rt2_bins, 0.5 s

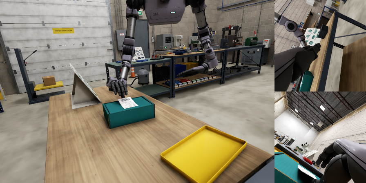R 518 -258 110, 72 37 -58, 52 27 81, 35, tips 15 19 124, 22 69 126, 5 70 125, -13 68 122, -33 69 110. L 161 177 79, 48 -35 -81, 19 94 -29, 30, tips 55 -104 74, 30 -143 97, 5 -153 102, -20 -144 98, -44 -122 85. Base. Camera 1299 -88 378, -95 -12 -30, -10 99 -7

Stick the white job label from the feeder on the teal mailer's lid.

0 127 128 128 128 128 128 97 128 123 128 128 131 128 128 131 128 127 132 128 126 134 127 128 128 128 128 128 128 177 128 128 128 128 128 128 128 128 128 128 128 128 128 128 128 128 128 128
